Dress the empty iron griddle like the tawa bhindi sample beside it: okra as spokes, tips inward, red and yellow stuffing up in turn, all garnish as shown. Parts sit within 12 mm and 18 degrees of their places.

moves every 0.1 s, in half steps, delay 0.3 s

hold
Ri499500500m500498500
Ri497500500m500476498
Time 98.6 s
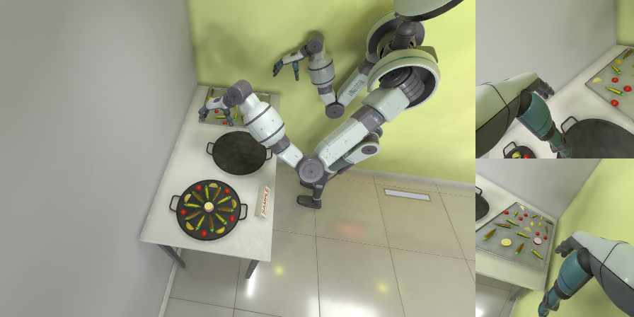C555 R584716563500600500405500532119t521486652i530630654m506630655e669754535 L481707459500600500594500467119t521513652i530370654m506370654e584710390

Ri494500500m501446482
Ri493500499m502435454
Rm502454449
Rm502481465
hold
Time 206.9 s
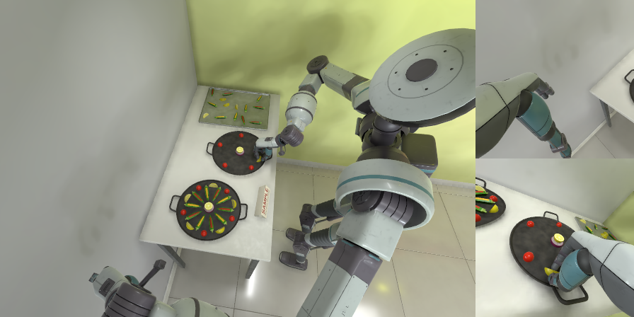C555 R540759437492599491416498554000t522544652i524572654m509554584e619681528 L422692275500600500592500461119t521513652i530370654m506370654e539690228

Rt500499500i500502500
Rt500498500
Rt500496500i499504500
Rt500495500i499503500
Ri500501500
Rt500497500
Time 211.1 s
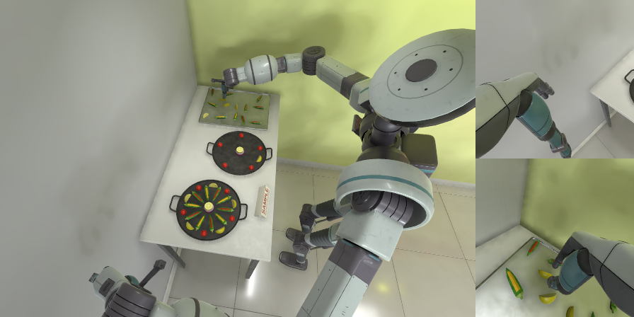C555 R487748557488599502504498600010t521537653i523580655m509554593e606668528 L422692275500600500592500461119t521513652i530370654m506370654e539690228

R494530504
R499528502
R500526500
R500522500e495504496
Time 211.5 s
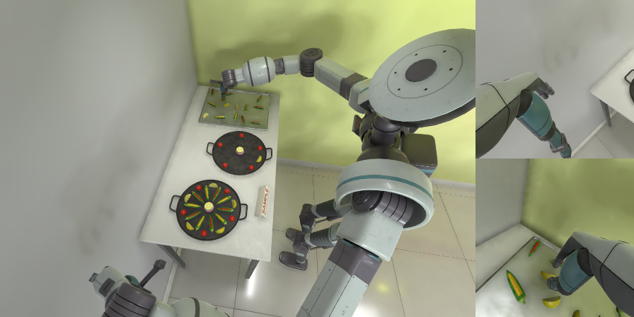C555 R485753559488599502505499600013t521535653i523581655m509554593e602670526 L422692275500600500592500461119t521513652i530370654m506370654e539690228

R498514499
R498508499
R501506498
hold
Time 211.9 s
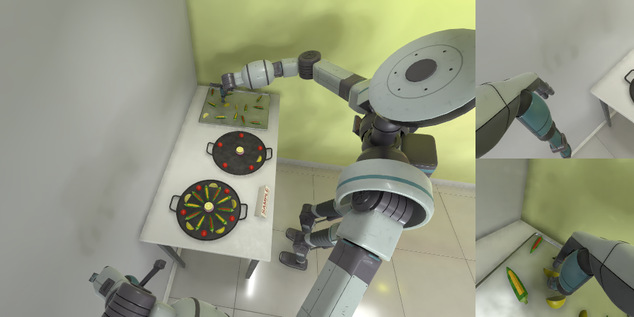C555 R485758560488599502506498600013t521535653i523581655m509554593e601672525 L422692275500600500592500461119t521513652i530370654m506370654e539690228

hold
hold
Rt500502500i500497500
Rt500504500i500495500
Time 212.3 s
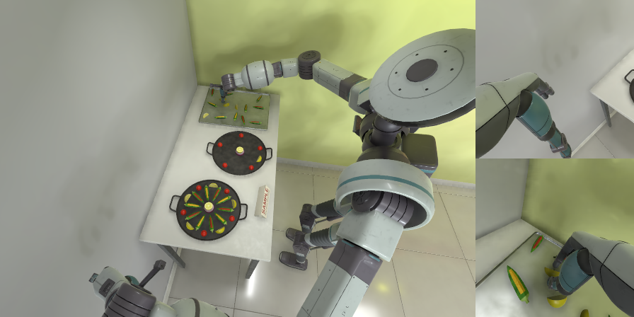C555 R485759560488599502506498600012t521536653i523581655m509554593e601672525 L422692275500600500592500461119t521513652i530370654m506370654e539690228

hold
Rt500504500i501495500
Rt500504500i500495500
Rt500504500i500495500
R501504503t500505500i501495500
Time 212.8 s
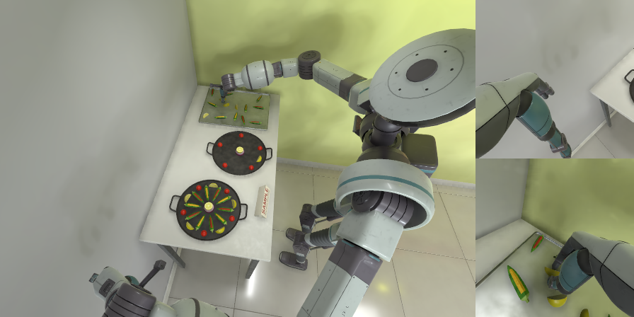C555 R485759559488599502505499600008t521537653i523577655m509554593e601672525 L422692275500600500592500461119t521513652i530370654m506370654e539690228

Rt500505500i501495500
Rt500506500i501495500
Rt500503499i500498499
Rt500505498i500496498m500500497
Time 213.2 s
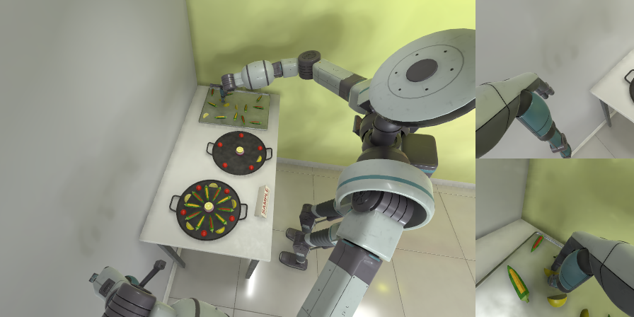C555 R485759559488599502506499600003t521540653i524572655m509554593e601672525 L422692275500600500592500461119t521513652i530370654m506370654e539690228

Rm500499496
R499496502t501507499i501494499m500500496
R499484502m500500496
R503462497500498500500
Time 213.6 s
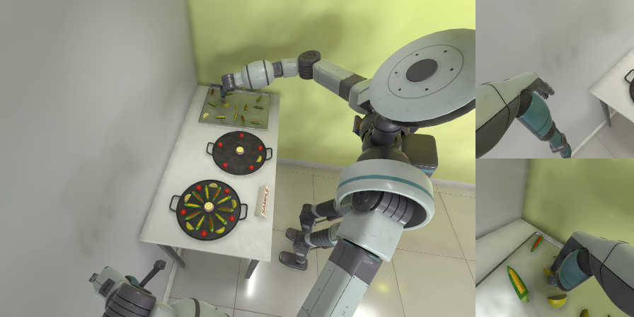C555 R485759559488599502506499600000t521541654i524570655m509554592e601672525 L422692275500600500592500461119t521513652i530370654m506370654e539690228

R509442484500494500500m500500497
R519440466500484500500e542468520
R530456447500472500500e560470524
R533474437500464500500e566478524
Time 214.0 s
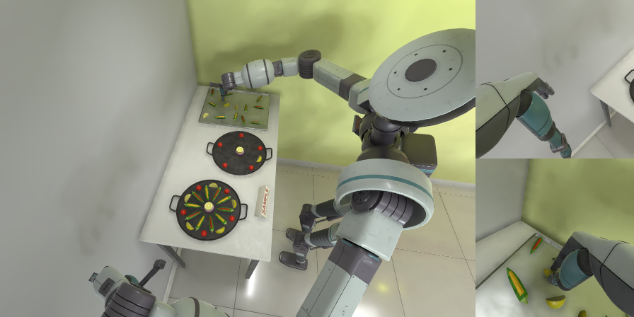C555 R485755559488599502505498600000t521543654i524570656m509554587e602671526 L422692275500600500592500461119t521513652i530370654m506370654e539690228

R533492437498462499500e565488519
R529500442498460499500e560490515
R527500448498460499500
R527502450498460499500
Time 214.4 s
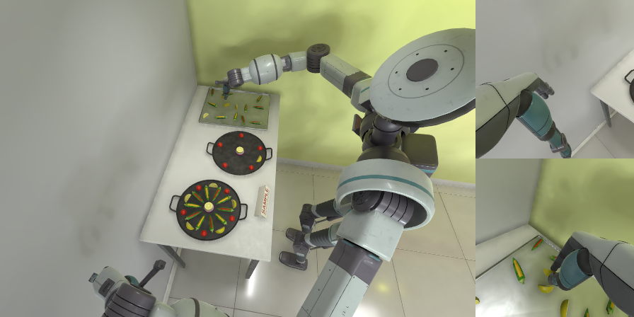C555 R490745550488599501488498599000t521543654i524570656m509554585e613665531 L422692275500600500592500461119t521513652i530370654m506370654e539690228

R526502454498462499500
R523502455497462501500
R522502457497462501500
R522500457498460499500
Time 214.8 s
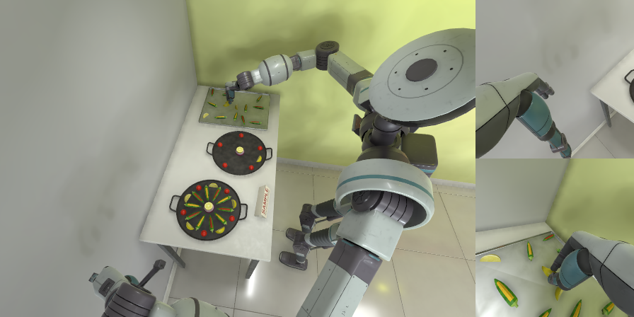C555 R496745538488599497461498592000t521543654i524570656m509554585e625663534 L422692275500600500592500461119t521513652i530370654m506370654e539690228

R522500459500460500500e539486504
R520500458499462502500e537484504
R521500461497462501500
R521502461498462499500
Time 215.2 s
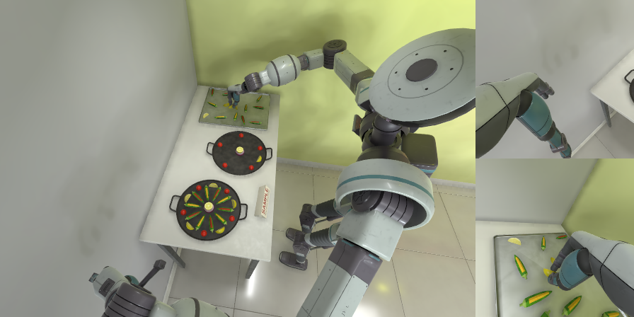C555 R501745529490599494437498578000t521543654i524570656m509554585e634662535 L422692275500600500592500461119t521513652i530370654m506370654e539690228

R521502463498462499500
R519500460498462499500
R521500463498462499500
R519500460498460499500
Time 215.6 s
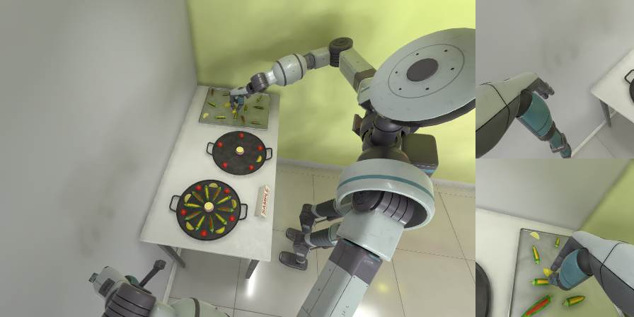C555 R506745521492599492418498558000t521543654i524570656m509554585e641660536 L422692275500600500592500461119t521513652i530370654m506370654e539690228

R519500460498460499500
R521500461497462501500
R521500461497462501500
R520500458500462500500e506488502
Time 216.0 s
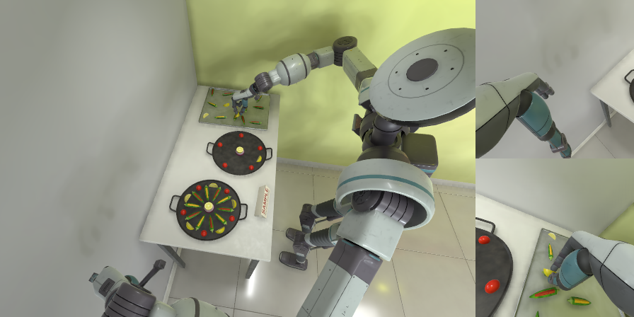C555 R510745512495599490406498533000t521543654i524570656m509554585e646658536 L422692275500600500592500461119t521513652i530370654m506370654e539690228

R520500458500462500500e504488501
R521500456498462499500e502492501
R521498456498462499500
R524502453499460497500
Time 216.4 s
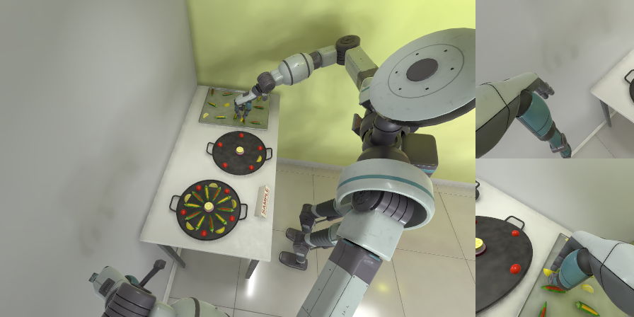C555 R515745504497599489400498506000t521543654i524570656m509554585e648657536 L422692275500600500592500461119t521513652i530370654m506370654e539690228

R524502451499460497500
R525500449498462499500
R528500446498462499500
R529502442498462499500
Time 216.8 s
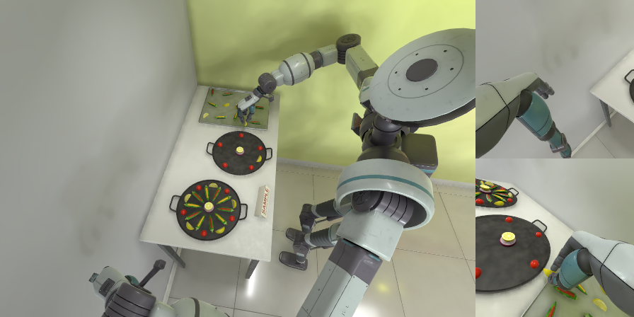C555 R520745494501599488402498478000t521543654i524570656m509554585e649656536 L422692275500600500592500461119t521513652i530370654m506370654e539690228

R531506438499464497500
R529514442499470497500e485506499
R524524451500476500500e481502500
R514524469500486500500e487506500
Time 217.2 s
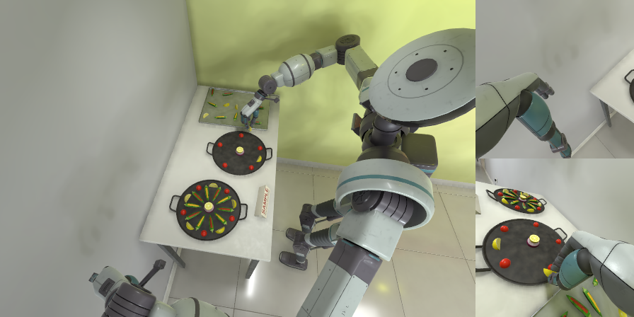C555 R526745483504599489412498452000t521543654i524570656m509554585e648657536 L422692275500600500592500461119t521513652i530370654m506370654e539690228

R507514485
R501502498498498499500
hold
R502500501
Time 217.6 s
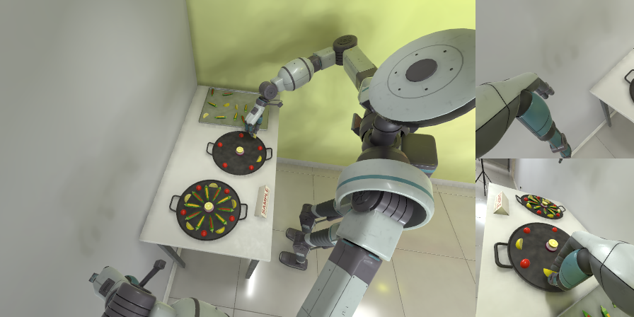C555 R531750473506599490422498438000t521543654i524570656m509554585e645658536 L422692275500600500592500461119t521513652i530370654m506370654e539690228

hold
R500506500
R498516499
R499526497
